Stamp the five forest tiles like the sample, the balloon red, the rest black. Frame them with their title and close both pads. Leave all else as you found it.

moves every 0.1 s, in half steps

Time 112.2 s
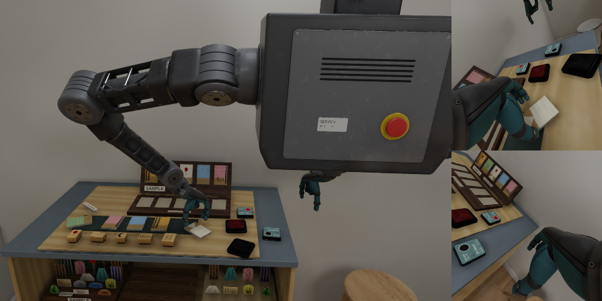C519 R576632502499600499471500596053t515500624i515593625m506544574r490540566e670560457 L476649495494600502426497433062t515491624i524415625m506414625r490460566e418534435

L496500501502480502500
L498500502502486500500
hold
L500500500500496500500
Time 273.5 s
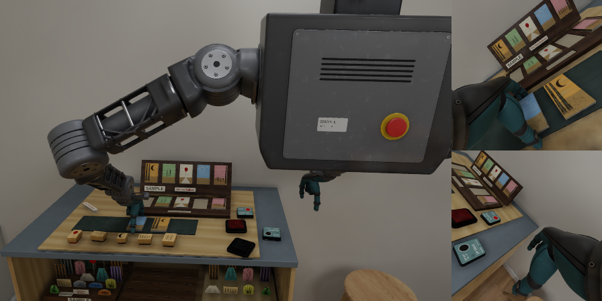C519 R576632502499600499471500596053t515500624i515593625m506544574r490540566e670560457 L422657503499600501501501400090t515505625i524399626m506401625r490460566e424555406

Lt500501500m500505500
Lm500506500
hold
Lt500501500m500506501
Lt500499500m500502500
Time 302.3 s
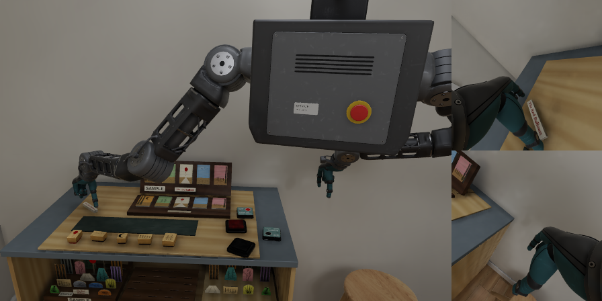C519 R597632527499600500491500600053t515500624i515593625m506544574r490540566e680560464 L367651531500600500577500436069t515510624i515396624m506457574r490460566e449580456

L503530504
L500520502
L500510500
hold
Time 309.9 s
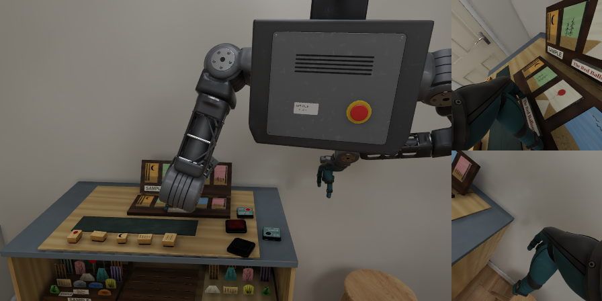C519 R597632527499600500491500600053t515500624i515593625m506544574r490540566e680560464 L458653524500600501600500497065t515509624i515401626m506456567r490459559e473589433

hold
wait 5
L500496500
L500490500
L500484500m500500501r500500501
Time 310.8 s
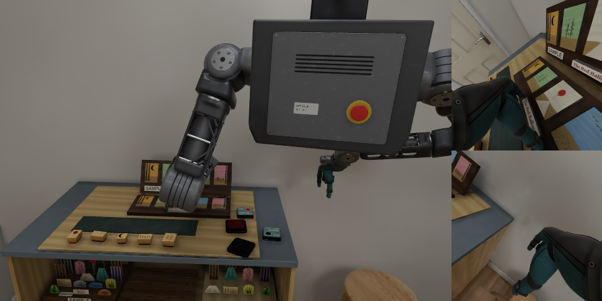C519 R597632527499600500491500600053t515500624i515593625m506544574r490540566e680560464 L458653524500600501600500497065t515509624i515401626m506456567r490459559e473589432

L500474500t500501500i500496499m500500504r500500504
L500466500m500500505r500501505
L500470500i500496499m500500505r500501505
L500480500r500500503
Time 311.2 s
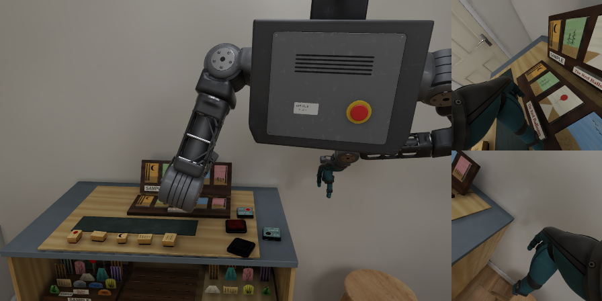C519 R597632527499600500491500600053t515500624i515593625m506544574r490540566e680560464 L458647524500600501600500497068t515510624i515398625m506457572r490460564e473589432

Lm500500502
hold
L498500500
hold
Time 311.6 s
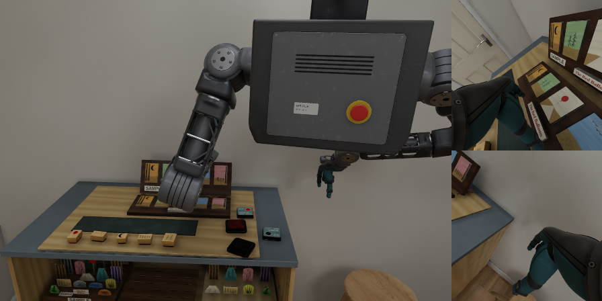C519 R597632527499600500491500600053t515500624i515593625m506544574r490540566e680560464 L458646524500600500600500497068t515510624i515397625m506457574r490460566e473589432

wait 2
Li501499500m500500501
Lt500501500i503499500m499499512
Lt500502500i506498500m499489533
Li507498500m499460547
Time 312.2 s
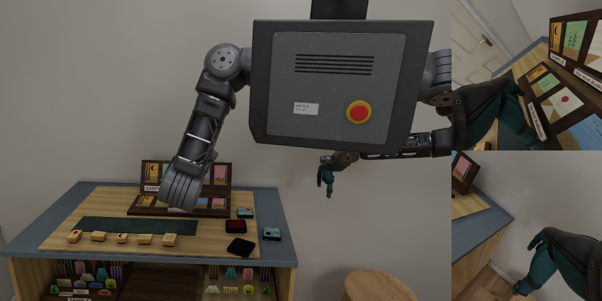C519 R597632527499600500491500600053t515500624i515593625m506544574r490540566e680560464 L458646524500600501600500497070t515510624i518396625m505456589r490460566e473589432

Lt500502500i506498500m501441537
Lm501450517
Lm501472502
hold
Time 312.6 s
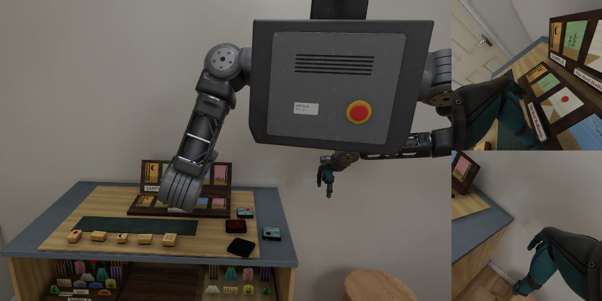C519 R597632527499600500491500600053t515500624i515593625m506544574r490540566e680560464 L458646524500600501600500497096t515512623i524395625m506397626r490460566e473589432

hold
L512500500t500489502i500512501m500512500
L528502500m500512500
L557504500t500493501i500511500m500512500e507506507
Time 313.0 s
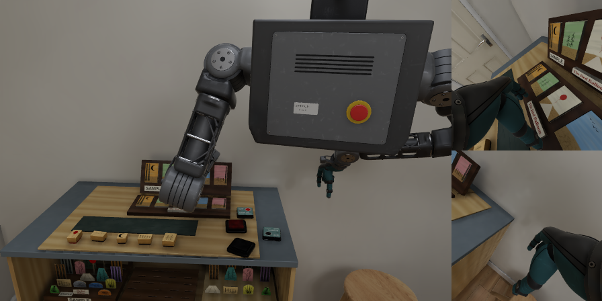C519 R597632527499600500491500600053t515500624i515593625m506544574r490540566e680560464 L460646524500600501600500497084t515504625i524406626m506404625r490460566e474589432

L579504501t500497500i500502499e496506517
L593504501500498502500t500498500i500501500e509510521
L603506501t500497500e527516522
L609508500t500497500e522516529
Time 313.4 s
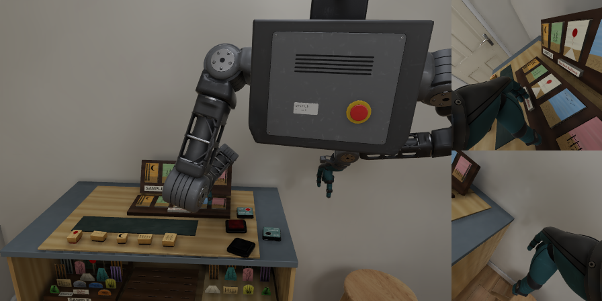C519 R597632527499600500491500600053t515500624i515593625m506544574r490540566e680560464 L478647524499600501600501498077t515500625i524408626m506408625r490460566e477591435

L609506500500498498500t500499500i500499500e525518533
L603504499t500495501i500503500m500504500e540518529
L607506499500498498500t500499500i500500499m500500499e558520524
L607508499t500491500i500504500m500505499r500500499e562518523
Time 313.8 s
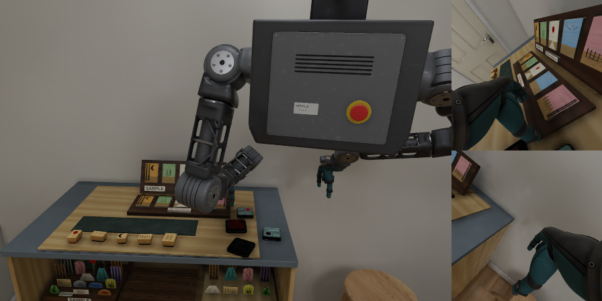C519 R597632527499600500491500600053t515500624i515593625m506544574r490540566e680560464 L501648523500600501600500499071t515496625i523410626m506411625r490460566e485595441

L601506500500498500500t500501499i500498500m500498500r500500501e562514523
L585504500r500500501e553508521
L569504500i500498500e543506516
L545504502
